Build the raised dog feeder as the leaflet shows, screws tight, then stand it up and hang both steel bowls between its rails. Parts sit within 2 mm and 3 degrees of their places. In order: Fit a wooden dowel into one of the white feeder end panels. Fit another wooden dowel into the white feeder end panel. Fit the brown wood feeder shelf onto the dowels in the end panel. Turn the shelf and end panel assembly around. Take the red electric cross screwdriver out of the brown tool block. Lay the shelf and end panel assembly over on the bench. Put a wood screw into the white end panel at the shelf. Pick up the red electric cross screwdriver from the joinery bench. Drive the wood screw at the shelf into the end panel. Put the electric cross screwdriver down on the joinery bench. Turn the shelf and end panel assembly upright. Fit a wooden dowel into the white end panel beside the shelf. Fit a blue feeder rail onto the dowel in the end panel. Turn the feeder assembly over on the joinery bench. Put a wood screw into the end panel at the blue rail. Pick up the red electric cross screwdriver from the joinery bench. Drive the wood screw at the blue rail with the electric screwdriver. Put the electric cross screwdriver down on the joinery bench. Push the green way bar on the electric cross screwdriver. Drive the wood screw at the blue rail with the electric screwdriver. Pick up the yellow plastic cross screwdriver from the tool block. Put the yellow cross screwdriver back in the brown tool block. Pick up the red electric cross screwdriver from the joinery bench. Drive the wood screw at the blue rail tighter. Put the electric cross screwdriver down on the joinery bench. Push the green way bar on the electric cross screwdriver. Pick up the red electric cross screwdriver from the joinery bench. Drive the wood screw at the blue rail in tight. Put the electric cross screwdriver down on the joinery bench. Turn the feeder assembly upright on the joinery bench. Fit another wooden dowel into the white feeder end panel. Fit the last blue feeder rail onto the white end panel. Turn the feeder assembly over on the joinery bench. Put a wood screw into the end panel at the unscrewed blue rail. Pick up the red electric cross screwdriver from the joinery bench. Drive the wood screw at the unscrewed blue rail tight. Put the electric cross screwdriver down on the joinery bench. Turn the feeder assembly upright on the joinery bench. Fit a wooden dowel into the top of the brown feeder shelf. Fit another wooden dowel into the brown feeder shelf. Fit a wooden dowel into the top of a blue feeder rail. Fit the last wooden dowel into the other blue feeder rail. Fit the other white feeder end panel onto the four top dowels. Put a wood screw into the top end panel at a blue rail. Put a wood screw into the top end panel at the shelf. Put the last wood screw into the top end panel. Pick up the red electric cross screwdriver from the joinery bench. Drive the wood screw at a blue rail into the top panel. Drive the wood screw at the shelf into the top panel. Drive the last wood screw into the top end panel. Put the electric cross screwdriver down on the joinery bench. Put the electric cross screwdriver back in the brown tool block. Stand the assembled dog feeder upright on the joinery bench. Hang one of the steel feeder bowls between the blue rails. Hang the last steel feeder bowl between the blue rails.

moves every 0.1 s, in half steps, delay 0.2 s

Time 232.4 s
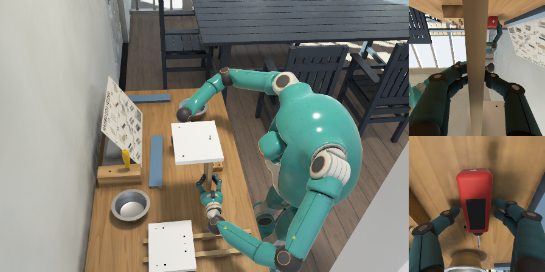C543 R483814572499599517400500493062t500459645i512539646m488539646e534738615 L512785494486499599401495486011t500514645i512485646m488486646e575763391

hold
Rt500505500i500495500m500495500
Rt500505500i500495500m500495500
Rt500505500i500495500m500495500
Rt500505500i500495500m500495500
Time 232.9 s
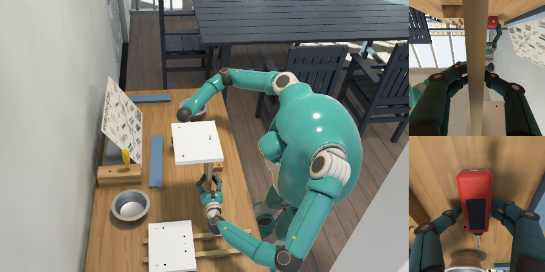C543 R483813572499599517400500493054t500464645i512535646m488535646e534738615 L512785494486499599401495486011t500514645i512485646m488486646e575763391

Rt500504500i500495500m500495500
Rt500504500i500495500m500495500
Rt500504500i500495500m500495500
Rt500504500i500500501m500500501
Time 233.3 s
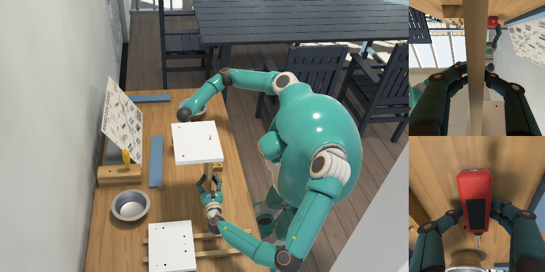C543 R483813572499599517400500493043t500469645i512529646m488529646e534738615 L512785494486499599401495486011t500514645i512485646m488486646e575763391

Rt500514496i500490497m500490497
Rt500528489i500478493m500478493
Rt500538481i500469487m500469487
hold
Rt500537481i500469488m500469488
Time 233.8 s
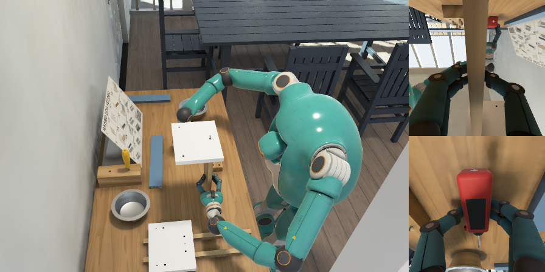C543 R483814572499599517400500493036t500473645i512526646m488526646e534738615 L512785494486499599401495486011t500514645i512485646m488486646e575763391

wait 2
R500480500
R500456500497500500500
R503424490492500499500
R509400481486500498500
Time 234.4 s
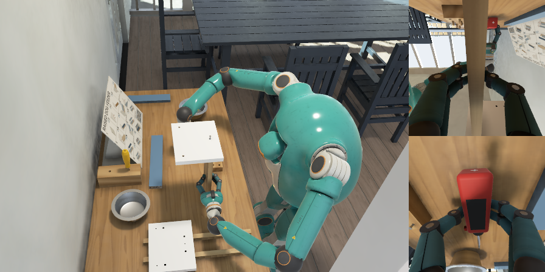C543 R483811572499599517400500493035t500474644i512526646m488526646e534737615 L512785494486499599401495486011t500514645i512485646m488486646e575763391

R512388466475502496500
R516390458465504493500
R519390451460504492500
R521390447457504492500
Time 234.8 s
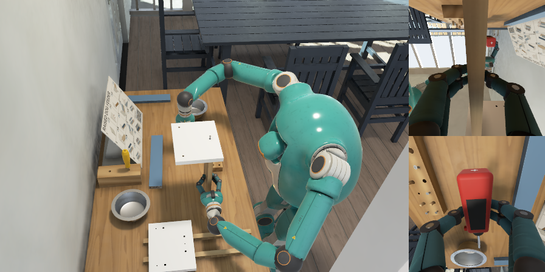C543 R485790566501600503400501494035t500474644i512526646m488526646e535728619 L512785494486499599401495486011t500514645i512485646m488486646e575763391

R521390447457504492500
R519390449457502492500
R521390450458502494500
R520390453459500495500e509478508
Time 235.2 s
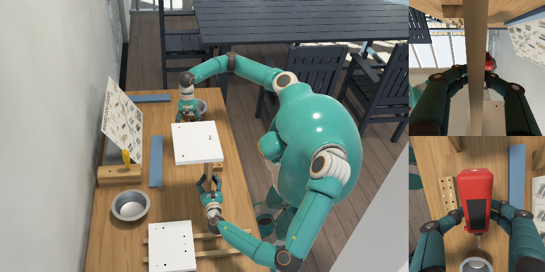C543 R490767555506596472400505495035t500474644i512526646m488526646e538722624 L512785494486499599401495486011t500514645i512485646m488486646e575763391

R518388454460496497500e505480506
R518386457460492500500e501484502
R519388459461488501500e497490500
R519384459464488504500e494490495
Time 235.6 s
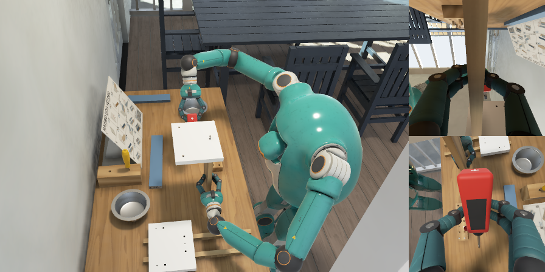C543 R494742544510583445401506492035t500474644i512526646m488526646e540717626 L512785494486499599401495486011t500514645i512485646m488486646e575763391

R519388459462488503500e489494488
R519386459462488503500e487494485
R518388457462488503500e480496480
R519394451464488502500
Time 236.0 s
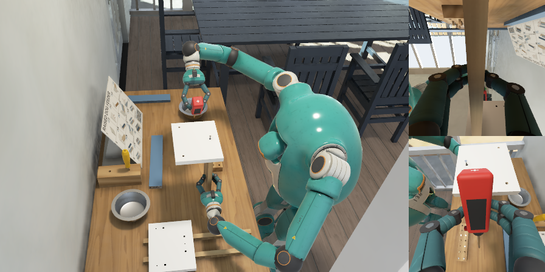C543 R498717535514565425402500482035t500474644i512526646m488526646e539715625 L512785494486500599401495486011t500514645i512485646m488486646e575763391

R522406439464486499500
R526420424465484493500
R527440408469482485500
R528450403473482483500
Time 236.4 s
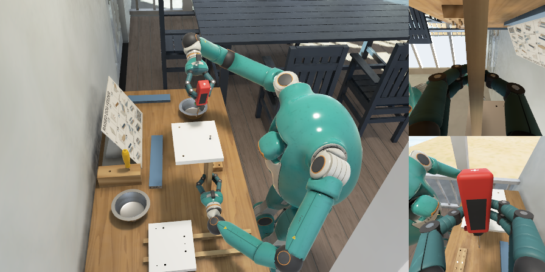C543 R503695522522543412404494473035t500474644i512526646m488526646e533715618 L512785494486499599401495486011t500514645i512485646m488486646e575763391

R525462412477484485500e463514436
R522470429481486487500
R514480455487492492500
R508488474492496496500
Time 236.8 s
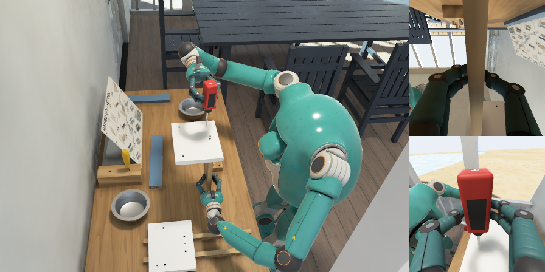C543 R509685503537523410408499461035t500474644i512526646m488526646e523718604 L512785494486499599401495486011t500514645i512485646m488486646e575763391

R505494489
R502498496
R502498499
hold
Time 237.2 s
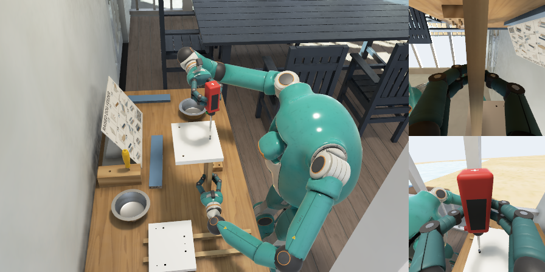C543 R511683498541517410409500459035t500474644i512526646m488526646e521720598 L512785494486499599401495486011t500514645i512485646m488486646e575763391

hold
Rt500536482i500468487m500468487
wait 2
R501502502
R501506502
R501510502
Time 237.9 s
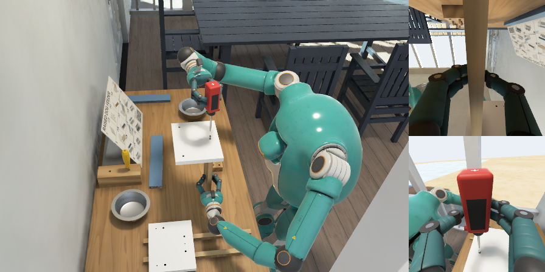C543 R511682498541517410409500459035t500474644i512526646m488526646e521720598 L512785494486499599401495486011t500514645i512485646m488486646e575763391

R502510499501500502500
R502510499
R502508499
R502508499
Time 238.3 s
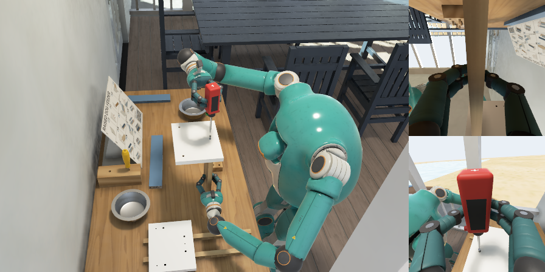C543 R511685498541518410409500459035t500474644i512526646m488526646e521721598 L512785494486499599401495486011t500514645i512485646m488486646e575763391

R503508498
R502508499
R502508499
R502508499
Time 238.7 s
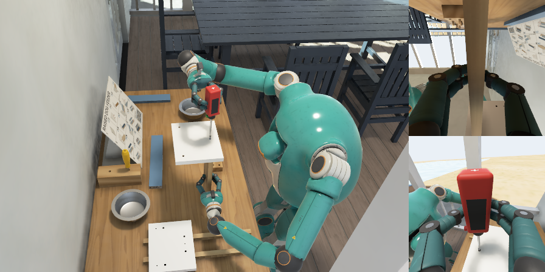C543 R511687497541518410409500459035t500474644i512526646m488526646e521722599 L512785494486499599401495486011t500514645i512485646m488486646e575763391

R500512500
R500514500
R500516500
hold
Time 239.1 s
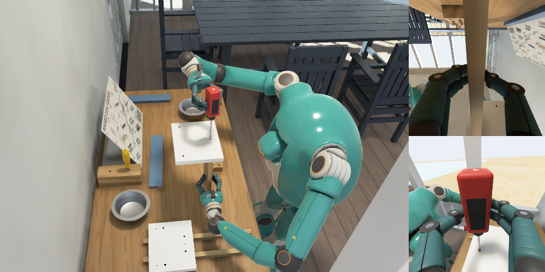C543 R511687497540517410409499459035t500474644i512526646m488526646e521723599 L512785494486499599401495486011t500514645i512485646m488486646e575763392

hold
hold
hold
hold
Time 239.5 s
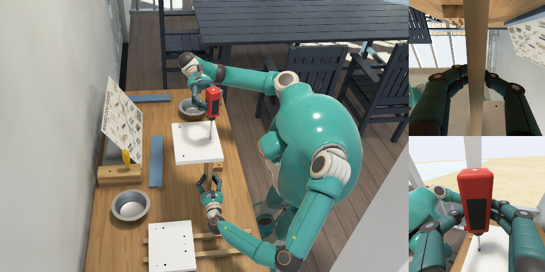C543 R512688497541517410409499459035t500474644i512526646m488526646e521724599 L512785494486499599401495486011t500514645i512485646m488486646e575763392

hold
R500510500
hold
R500514500503500500500
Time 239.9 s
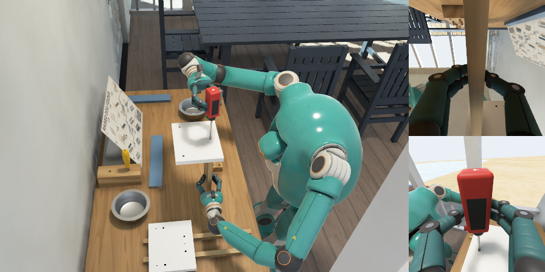C543 R511688497541517410409499458035t500474644i512526646m488526646e521724599 L512785494486499599401495486011t500514645i512485646m488486646e575763391

R499516498
R499520498
hold
R499522498
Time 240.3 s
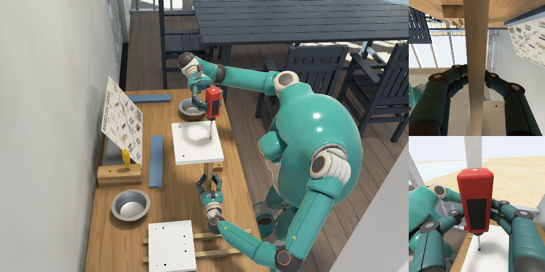C543 R512688497541517410409499458035t500474644i512526646m488526646e521724599 L512785494486499599401495486011t500514645i512485646m488486646e575763391

hold
hold
R497522500
hold
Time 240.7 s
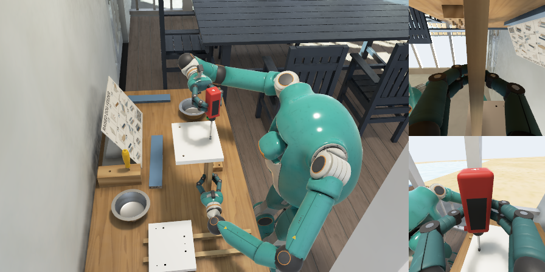C543 R512689497541517410409499458035t500474644i512526646m488526646e522724599 L512785494486499599401495486011t500514645i512485646m488486646e575763392

hold
R498522497
hold
hold
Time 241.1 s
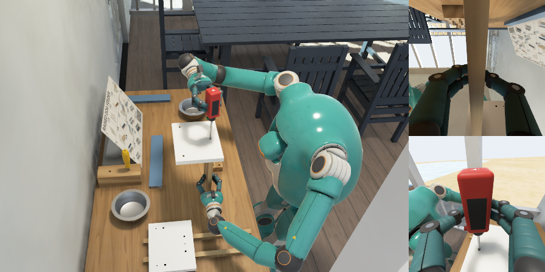C543 R512689498541517410409499458035t500474644i512526646m488526646e522725599 L512785494486499599401495486011t500514645i512485646m488486646e575763392

R499522498
hold
hold
hold
